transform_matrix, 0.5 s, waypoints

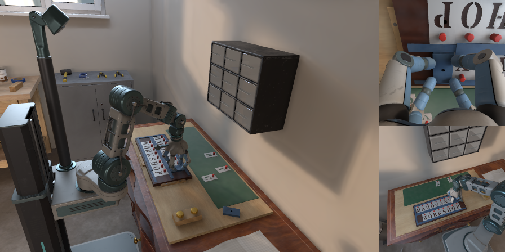R 455 -11 55, 6 2 -100, 69 72 6, 45, tips 0 -29 155, 36 0 156, 0 34 158, -30 0 159. Base. Camera 91 -989 775, 36 83 -43, 93 -37 4
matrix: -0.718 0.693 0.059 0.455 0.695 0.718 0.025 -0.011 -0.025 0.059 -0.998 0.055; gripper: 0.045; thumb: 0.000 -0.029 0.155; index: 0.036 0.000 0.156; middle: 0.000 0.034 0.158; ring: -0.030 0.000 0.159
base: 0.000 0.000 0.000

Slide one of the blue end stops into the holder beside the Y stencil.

matrix: -0.718 0.693 0.064 0.455 0.696 0.718 0.023 -0.010 -0.030 0.061 -0.998 0.056; gripper: 0.064; thumb: 0.000 -0.042 0.158; index: 0.040 0.000 0.158; middle: 0.000 0.041 0.158; ring: -0.041 0.000 0.158
